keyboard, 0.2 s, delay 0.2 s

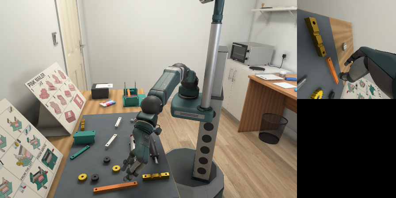R -67 457 472, -61 77 -20, 28 -3 -96, 17, tips 15 25 124, 15 69 125, 6 44 74. Base. Camera 527, 0 39 92, 100 -1 0

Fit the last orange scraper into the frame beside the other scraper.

> a16 f14 s3 e1
